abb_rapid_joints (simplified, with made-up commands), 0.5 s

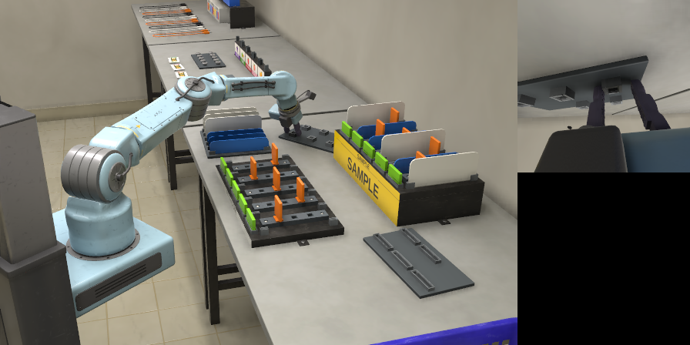R joints -21 81 -66 39 55 69 140, 852 68 25, 42 2 -91, -6 100 -1, 36. Torso joints 468. Base. Camera -619 -1114 765, 67 61 -42, 67 -74 -1
MoveAbsJ [-21.1,81.0,-65.9,39.4,55.1,68.7,140.1], v10, fine, tool0;
g_MoveTo 35.7;
Set_torso [467.8];
Set_base [0.0,0.0,0.0];

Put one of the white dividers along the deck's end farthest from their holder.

MoveAbsJ [-24.2,73.1,-64.3,43.4,46.7,76.2,122.7], v200, fine, tool0;
g_MoveTo 17.7;
